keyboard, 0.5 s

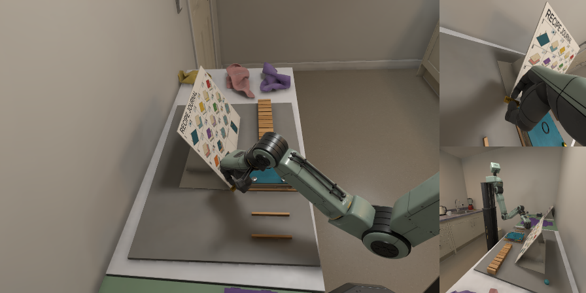R -8 729 613, 1 100 1, -65 0 76, 1, tips 22 40 129, 24 68 132, 8 52 83, -13 49 74. Base. Camera 817, -6 67 74, 100 8 0

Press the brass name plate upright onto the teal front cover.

> d26 r2 w61 i1 q21 x1
